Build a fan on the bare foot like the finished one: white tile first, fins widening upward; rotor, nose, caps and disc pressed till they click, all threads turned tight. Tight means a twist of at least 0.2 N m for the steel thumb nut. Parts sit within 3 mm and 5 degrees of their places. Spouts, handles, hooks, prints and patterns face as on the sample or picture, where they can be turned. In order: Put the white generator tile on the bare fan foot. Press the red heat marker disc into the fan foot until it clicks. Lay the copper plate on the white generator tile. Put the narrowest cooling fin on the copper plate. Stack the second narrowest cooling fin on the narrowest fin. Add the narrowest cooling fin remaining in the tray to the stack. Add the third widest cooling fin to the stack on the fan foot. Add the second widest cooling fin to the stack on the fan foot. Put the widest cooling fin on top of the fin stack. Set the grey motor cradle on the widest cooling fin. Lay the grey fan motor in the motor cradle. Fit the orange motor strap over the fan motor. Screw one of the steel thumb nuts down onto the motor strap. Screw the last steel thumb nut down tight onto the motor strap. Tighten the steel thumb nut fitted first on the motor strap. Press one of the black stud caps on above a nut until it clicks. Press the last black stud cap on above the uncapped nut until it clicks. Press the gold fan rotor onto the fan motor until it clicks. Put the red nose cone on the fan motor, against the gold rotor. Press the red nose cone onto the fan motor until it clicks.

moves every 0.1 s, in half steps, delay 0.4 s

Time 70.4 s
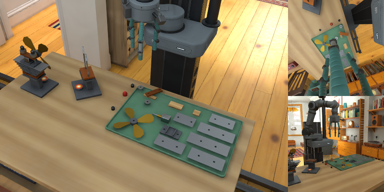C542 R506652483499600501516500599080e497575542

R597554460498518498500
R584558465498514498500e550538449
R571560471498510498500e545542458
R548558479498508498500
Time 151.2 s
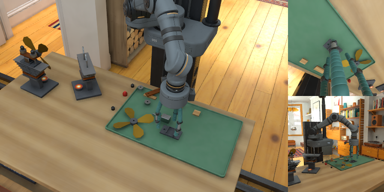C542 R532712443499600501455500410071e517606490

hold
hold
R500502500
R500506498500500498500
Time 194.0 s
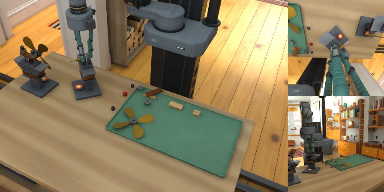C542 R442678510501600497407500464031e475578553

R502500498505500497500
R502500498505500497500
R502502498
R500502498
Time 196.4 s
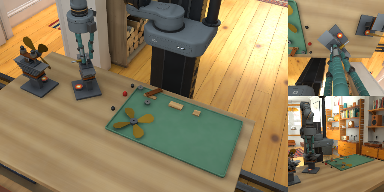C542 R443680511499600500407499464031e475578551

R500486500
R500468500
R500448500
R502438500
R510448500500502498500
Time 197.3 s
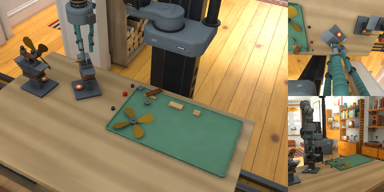C542 R443670511499600499407499464037e478576554

R611552491500556500500
R612560493500564500500
R610562493500570498500
R608566493500574498500e527512472
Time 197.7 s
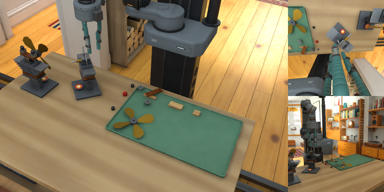C542 R456669509499600500402499480040e485573556

R606568492500574498500e530518462
R608570495498572498500
R604572492498568500500
R595572490498556498500
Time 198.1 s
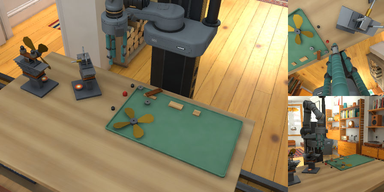C542 R478681508499600500403499523043e490573554

R582570493498546498500
R559562495498532498500
R539552496498520498500e529530458
R519538497498512498500e515520468
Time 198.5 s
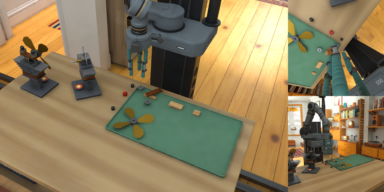C542 R501696506499600501428498570043e499578543

R507524497
R500512498
hold
R500500500
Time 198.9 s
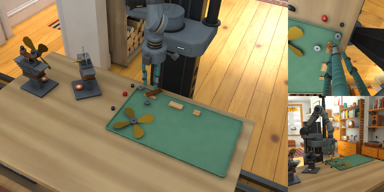C542 R515710505499600501448499585043e508585532

hold
hold
R500502500
R500506500500498500500
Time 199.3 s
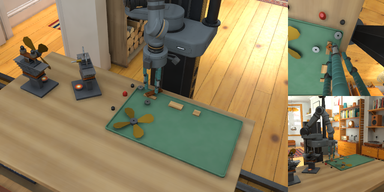C542 R516713504500600500450500587043e509587529

R502510500
R502512500
R500512498
R500508498e502502484
R500508500e502500484
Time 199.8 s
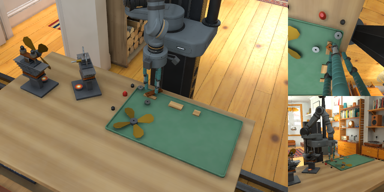C542 R516714504500600500450500586043e509587529

R500508500
R500506500
hold
R500502500
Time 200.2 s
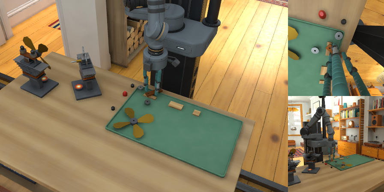C542 R516716504500600500449500586043e510588527

hold
hold
R500500500500498500489
hold
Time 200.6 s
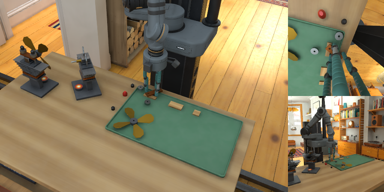C542 R516718504500600500449500586043e510589525

R500500500500500500500
hold
hold
hold
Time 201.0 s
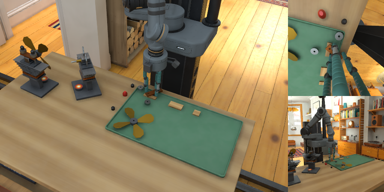C542 R516718504500600500448500586041e510589525

hold
hold
R500486500
R498466500500502500500
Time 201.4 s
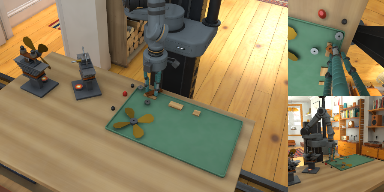C542 R516718504500600500449500586036e510589525

R494440501500510500500
R484416501500522500500
R463402504500540500500
R441400505502554500500
R424406506502564500500
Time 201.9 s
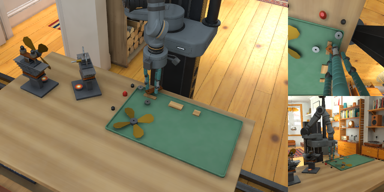C542 R516712504500600500450500587036e509587528

R412416507502572500500
R406426508502576502500
R402434507502578502500
R396442506502580502500
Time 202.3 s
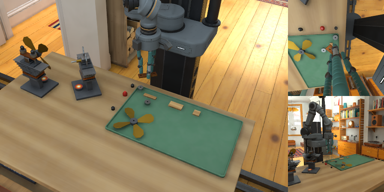C542 R504689505501600500488501599036e498574548

R392448507502578502500
R387452509502576502500
R385458508502572502500
R392468507502560502500
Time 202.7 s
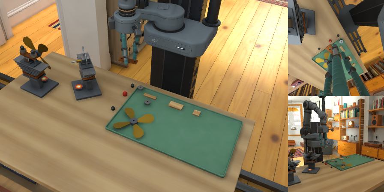C542 R483674507501600500545500589036e492572558

R400478507501548504500
R416490505501536504500
R437500504500524502500
R461508504500514502500
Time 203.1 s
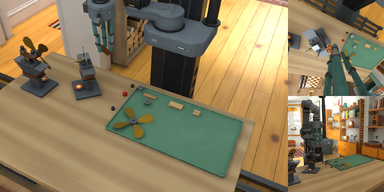C542 R459664510502600500584499555036e486573558

R479512503500506502500
R494508501500502502500
hold
hold
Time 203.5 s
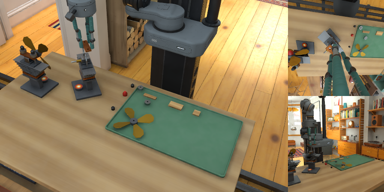C542 R445664511501600500593499538036e480574556

hold
hold
hold
hold
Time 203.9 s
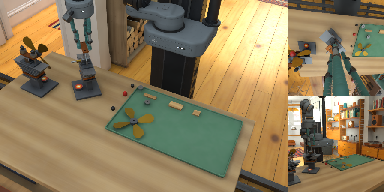C542 R444665511500600500593500536036e479575555

R500502500
R500506500
R500510500e494508501
R500512500
R500510502
R500510500
R500510498
R500510500
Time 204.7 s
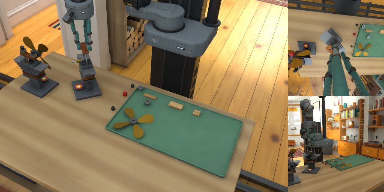C542 R444666511500600500593500536036e479576555

R500510500
R500510500
R500506500500502500500
R500502500
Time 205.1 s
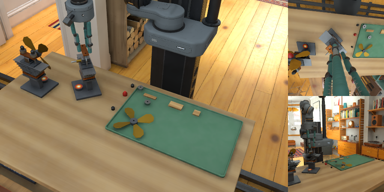C542 R444669511500600500593500536036e478576555

R500500500500500500500
hold
hold
R500512500
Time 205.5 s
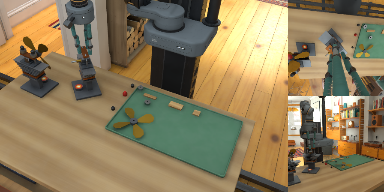C542 R444671511500600500593500535036e478577555

R500524500
R500526502
R500520502
hold
R502502500500500500510
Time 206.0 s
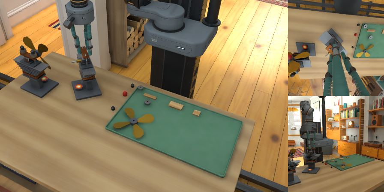C542 R444673511500600500593500536036e477577554

R500500500500500500508
hold
hold
hold
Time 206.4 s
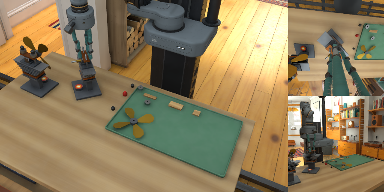C542 R443676511500600500593500535036e477578553

hold
hold
hold
hold
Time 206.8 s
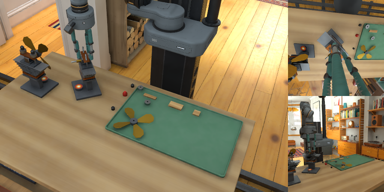C542 R443676511500600500593500536046e476578553

R500486500
R502466498500498500500
R515444494500486500500
R532434489500474500500
R565454476500460500500
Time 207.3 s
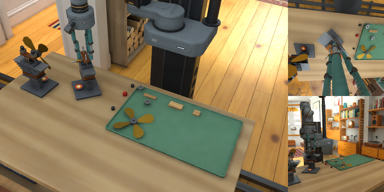C542 R443676511500600500593500535044e476578553

R591484464500448500500
R608518458502436500500
R612542459502426498492
R605554462500420498500
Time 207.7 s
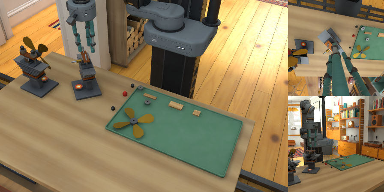C542 R447665510500600500589500545044e480575556

R599562463498418498500
R595570464498418498500
R593576464500418498500e527524443
R590582465500422498500e531530432
